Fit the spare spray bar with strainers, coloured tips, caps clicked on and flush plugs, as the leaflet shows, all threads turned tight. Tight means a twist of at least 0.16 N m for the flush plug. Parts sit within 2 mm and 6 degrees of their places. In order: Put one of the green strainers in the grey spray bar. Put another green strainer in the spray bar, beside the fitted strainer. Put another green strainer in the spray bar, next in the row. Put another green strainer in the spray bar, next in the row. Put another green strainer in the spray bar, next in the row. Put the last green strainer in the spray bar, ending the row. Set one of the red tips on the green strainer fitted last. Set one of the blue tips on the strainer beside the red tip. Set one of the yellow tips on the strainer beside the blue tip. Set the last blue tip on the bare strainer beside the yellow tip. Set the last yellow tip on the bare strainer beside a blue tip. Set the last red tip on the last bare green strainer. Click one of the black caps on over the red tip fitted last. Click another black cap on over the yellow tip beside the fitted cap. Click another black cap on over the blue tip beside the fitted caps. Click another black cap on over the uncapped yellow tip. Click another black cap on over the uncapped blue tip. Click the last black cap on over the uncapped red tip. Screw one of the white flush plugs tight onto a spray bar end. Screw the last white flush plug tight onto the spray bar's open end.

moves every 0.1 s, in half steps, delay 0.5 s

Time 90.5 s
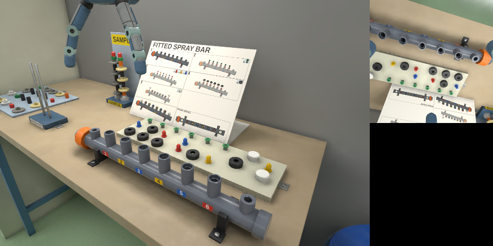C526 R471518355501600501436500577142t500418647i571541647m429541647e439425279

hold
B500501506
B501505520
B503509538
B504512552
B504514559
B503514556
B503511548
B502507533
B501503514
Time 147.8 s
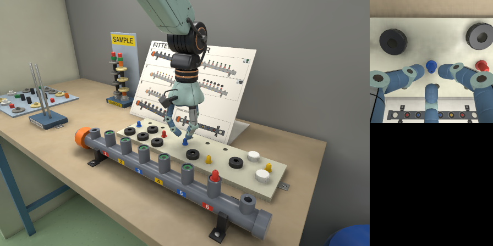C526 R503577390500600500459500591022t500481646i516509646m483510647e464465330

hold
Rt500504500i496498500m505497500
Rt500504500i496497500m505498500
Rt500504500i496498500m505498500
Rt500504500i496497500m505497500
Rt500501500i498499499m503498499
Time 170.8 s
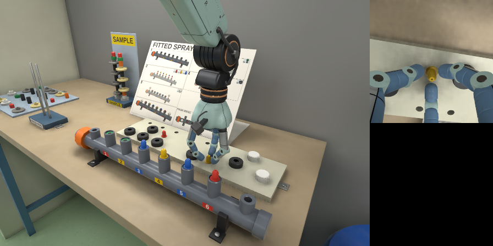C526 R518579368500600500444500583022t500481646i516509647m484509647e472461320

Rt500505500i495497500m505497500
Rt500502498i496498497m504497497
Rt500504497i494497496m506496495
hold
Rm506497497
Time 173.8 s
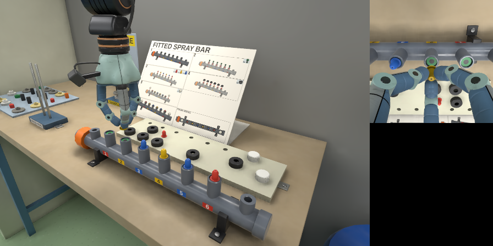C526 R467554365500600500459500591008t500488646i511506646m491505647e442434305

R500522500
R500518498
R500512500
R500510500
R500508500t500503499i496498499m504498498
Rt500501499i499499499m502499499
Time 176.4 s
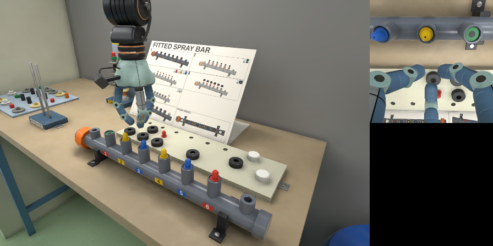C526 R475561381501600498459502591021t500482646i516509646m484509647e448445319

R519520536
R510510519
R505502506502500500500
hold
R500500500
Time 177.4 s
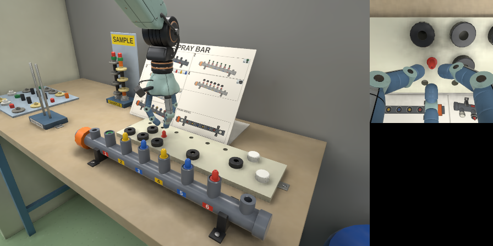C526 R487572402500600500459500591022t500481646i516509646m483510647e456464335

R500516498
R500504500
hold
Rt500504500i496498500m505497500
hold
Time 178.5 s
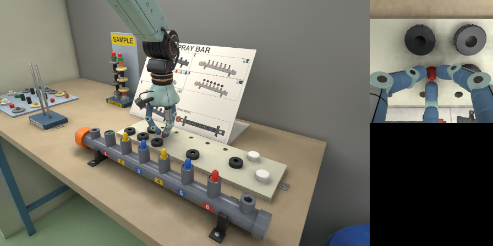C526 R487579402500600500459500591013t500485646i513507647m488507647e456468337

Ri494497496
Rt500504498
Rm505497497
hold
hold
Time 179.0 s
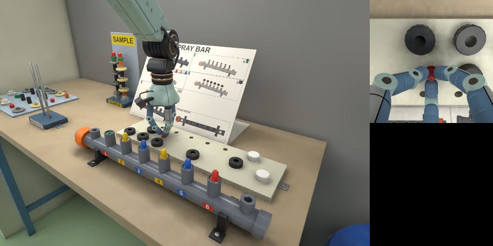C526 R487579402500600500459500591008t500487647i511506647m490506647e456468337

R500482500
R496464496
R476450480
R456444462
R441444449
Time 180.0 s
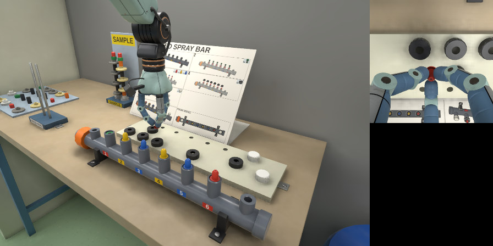C526 R478567395501600500459500591008t500488647i510506647m490505646e451454329

R445484453
R461494467
R480500484
hold
R500502500
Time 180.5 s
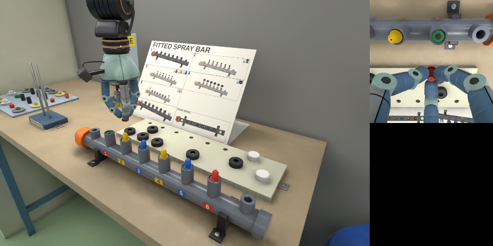C526 R460555379501600501459500591008t500488647i510506647m490505646e440438313

hold
R500502500
R500512502494500501500
R502522504488500501500
R500526502
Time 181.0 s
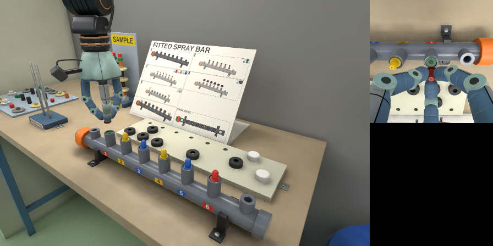C526 R455554374500600500459500591008t500488647i510506647m490505646e438436310

R500522500
R500516498
R500512500
R500510500
R500508500t500503498i497497498m504498498
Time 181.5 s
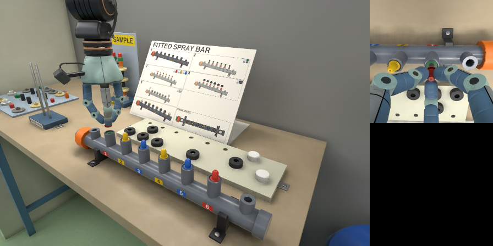C526 R455558375500600494459505591008t500488647i510506647m490505646e439439315

Rt500501499i499499499m501499499
Rt500499500i501501500m499501500
Rt500497500i502502500m497502500
Rt500495500i504503500m496502500
hold
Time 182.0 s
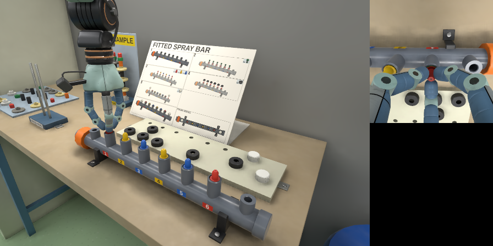C526 R455562374500600494459505591008t500488646i510506647m490505646e439440316

Rm497502500
hold
Ri501500500
hold
hold
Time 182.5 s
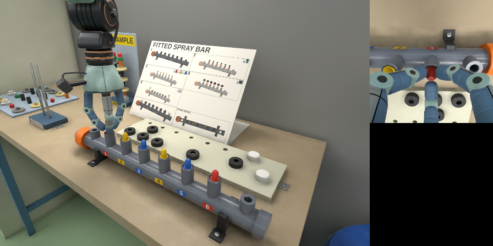C526 R455562374500600495459505591017t500483646i514508647m486508646e439440317

R500478502
R501462510t500496500i504502500m496502500
R506484540502500500500
R511518573t500495500i505503500m495503500
R512542591502500500500t500493500i506504500m493504500
R510552591504500500500m495503500
R510554585506500499500t500493500i506504500m494504500
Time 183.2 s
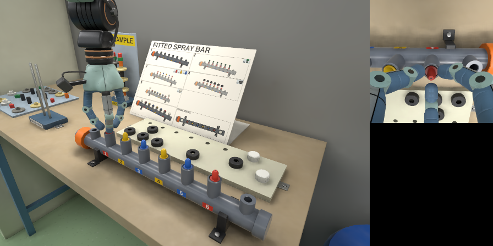C526 R455559375500600495459505591020t500482646i516509647m484509646e439439315

R509550577506500499500
R508540562506500499500
R506528544506500499500
R502514524
hold
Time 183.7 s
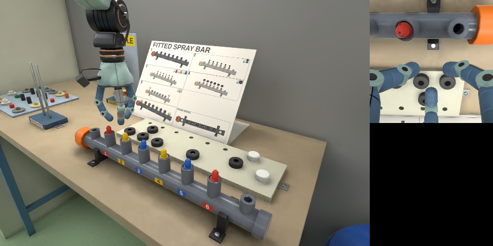C526 R457566395500600496459503591038t500473646i523514647m477513646e442454331

hold
hold
R500516500
R498532500
R498534500
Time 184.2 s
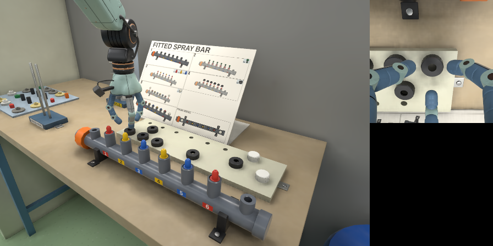C526 R459574408500600499459500591046t500469646i527516647m473516646e443462338

R500528500
R500516500
hold
hold
Rt500505500i496497500m504498500
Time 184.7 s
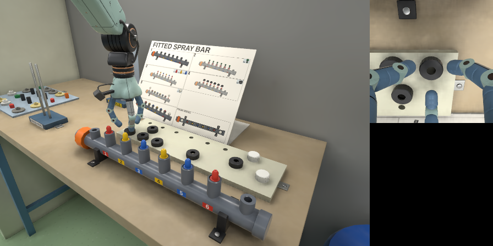C526 R459578408500600500459500591046t500469646i527516647m473516646e443465340

hold
Rt500505500i496497500m504498500
Rt500505500i495497500m504497500
Rt500505500i495498500m504497500
Rt500505500i495498500m504497500
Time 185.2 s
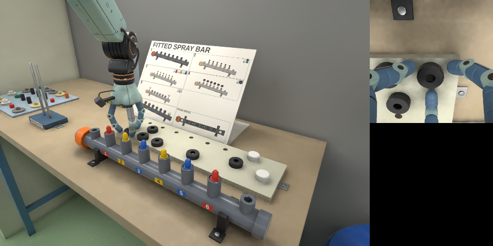C526 R459581408500600500459500591044t500470646i526515647m474515646e443466340

Rt500502499i497498499m503499499
Rt500506497i491494496m509495496
Rt500510495i486491492m514492493
Rt500512495i485491492m515491493
hold
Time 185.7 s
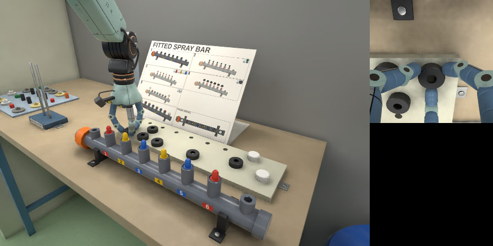C526 R459581408500600500459500591032t500477647i521512647m478512647e443466340

hold
R500486498
R500468496
R498450480
R494440460
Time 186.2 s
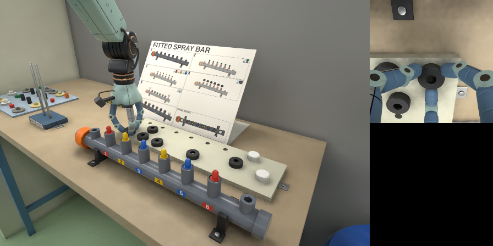C526 R459581408500600500459500591029t500478646i519511646m479512646e443466340

R493434442
R492436432t500509497i488494495m512494495
R491436428t500504499
R491440426t500495505i507504507m494504506
R493462448t500496505i505504506m495503506
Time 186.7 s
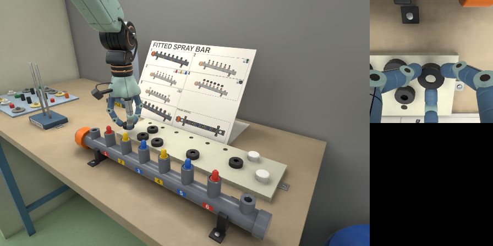C526 R458571403500600500459500591021t500481645i516508644m483509645e442458335

R498488480t500498504i503502505m497502505
Rt500503501i498499502m502499502
Rt500505500i496498500m504498500
R500500500500500500500t500506500i495497500m505497500
Rt500505500i495497500m505497500
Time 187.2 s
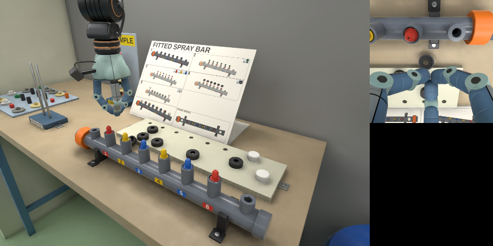C526 R456556386500600501459499591010t500486646i511506645m489506645e439441318

R500500500500492500500t500497500i503502500m497502500
R502502504500478500500
R505502506500470500500t500491499i508505499m492505499
R507504505500466500500
R507504505500464500500t500491500i509505500m492505500
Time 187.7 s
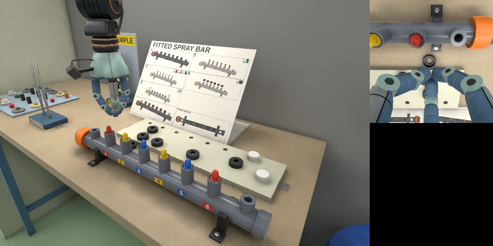C526 R456556385500600500459500591001t500492647i507504647m492504647e439441318

R507504507500466500500t500493500
R507504507500466500500t500491500i509505500m491505500
R509504509500466500500t500493500
R509504509500466500500
R509504509500466500500m498501500
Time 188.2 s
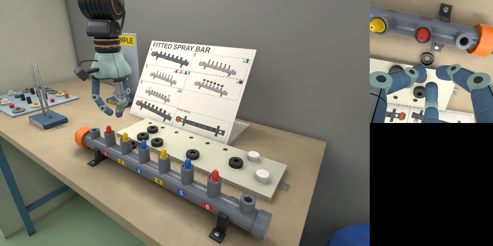C526 R457557387500600500436500577020t500481646i515509646m484509646e440442319

R509504509500466500500
R507506507500466500500
R507506507500466500500
R507504507500466500500
R507502507500466500500
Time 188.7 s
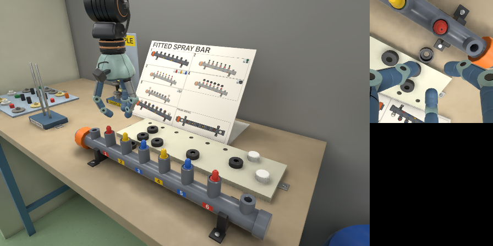C526 R460558389500600500415500552040t500472646i524514646m476514647e441444321

R507504505500466502500
R505518506500474500500
R502540504500488500500
R500556500
R500566500
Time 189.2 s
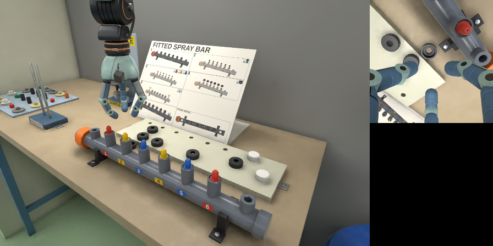C526 R461559391500600500402500522040t500472646i524514646m476514647e442446323

R502560500
R500546500
R500526498
R500512498
hold
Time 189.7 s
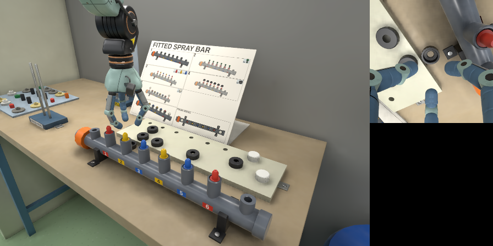C526 R462570392500600499401500510040t500472646i524514646m476514647e444452329

hold
R500500500500508500500t500505500i496498500m504498500
R500502500500516500500
R500504500500520500500t500505500i496498500m504497500
R500504500500520500500t500505500i496497500m504497500
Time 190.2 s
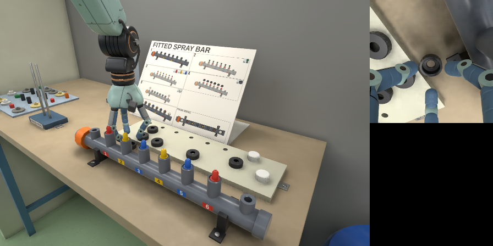C526 R462577392500600500401500510040t500472646i524514646m476514647e445455331

R502504500500520500500t500505500i496497500m504497500
R502504500500520500500t500505500i496497500m504498500
R500504500500520498500t500505500i496498500m504498500
R500504500500520498500t500505500i496498500m504498500
R500506500500520500500t500505500i496498500m504498500
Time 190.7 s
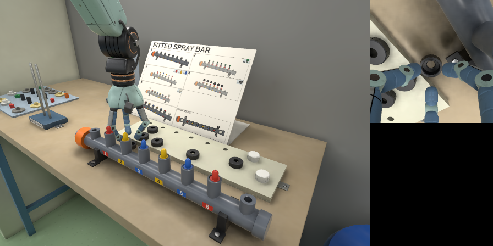C526 R462578392500600500403500524029t500478646i520512646m480511647e445455332

R502508500500520500500t500505500i496497500m505497500
R500508500500520500500t500505500i496497500m505497500
R500508500500518500500t500505500i496497500m505497500
R500508498500512500500t500505500i495498500m505497500
R500510498t500505500i495498500m505497500
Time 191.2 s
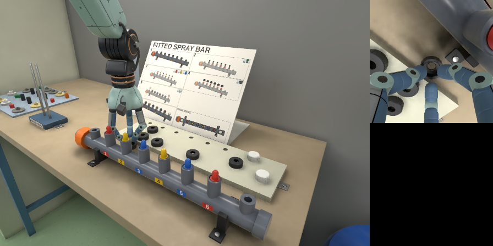C526 R462579392500600500409500542015t500486647i514508647m486508647e445456332

R500510500i495498500m505497500
R498508502t500502499i497498498m503498498
R492504503t500505497i494496496m507496496
R486502505t500506497
R481500512
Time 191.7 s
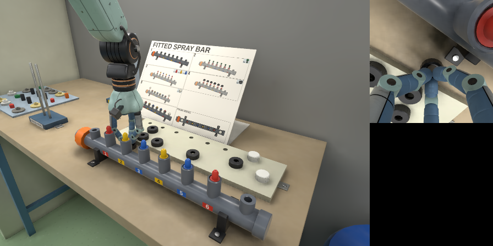C526 R462581391500600500415500553001t500493647i508505647m492505647e446457333

R475500516
R473500517
R473500517
R475500516
R474502518t500505498
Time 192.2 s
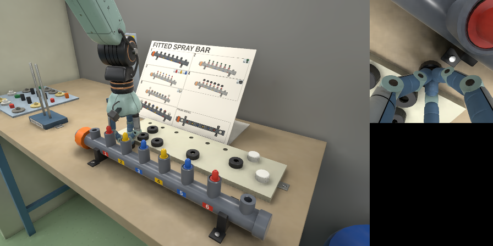C526 R460582393500600500415500553000t500494647i507504647m493504647e445458334

R476502518500506500500
R476500518500514500500
R474500518500516500500m505497497
R476500518502518500500t500504498
R476502518502518500500
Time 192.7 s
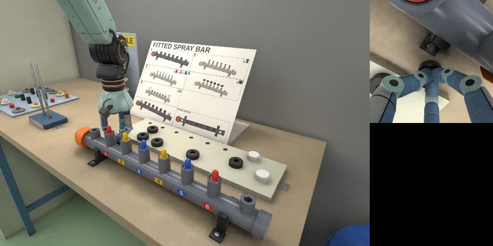C526 R453582398500600500415500553000t500494647i507504647m494504647e441460337

R476502518500516500500i495497498
R474502518500518500500t500504497
R474504518500518500500t500507496i493497496m507497496
R479504516500518500500t500511494i488494492m513493492
R485502511500516500500t500514492i484491489m516491489
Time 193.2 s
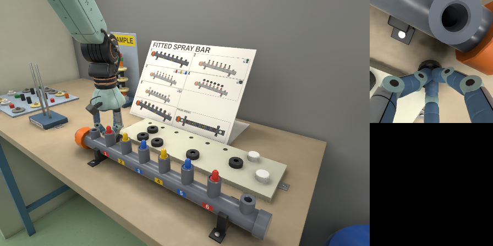C526 R446582402500600500424500565000t500493647i507504646m494504647e437461339

R490496505500510502500t500513493i485491490
R496492502t500514493i485491490
R500486502t500509495i489493493m512493493
R500484500t500500498i498498497m502498497
R500486500t500491500i506503500m494503500
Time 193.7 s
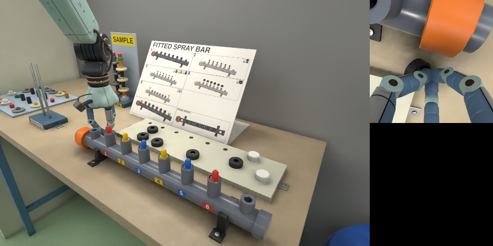C526 R440582407501600500436500576000t500494647i506504646m494504647e434464341

R500488500t500494500i505502500m495502500
R502488500t500489501i510506501m490506501
R500492500t500494500i506503501m494503500
R500496500t500484500i514508501m486508500
Rt500486500i512507500m487507500
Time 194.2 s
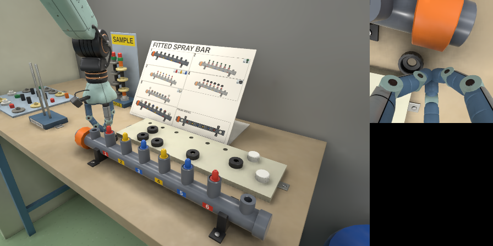C526 R440579407500600500437500578001t500491646i507504646m493504646e434462340

Ri510506500m490506500
hold
hold
hold
hold
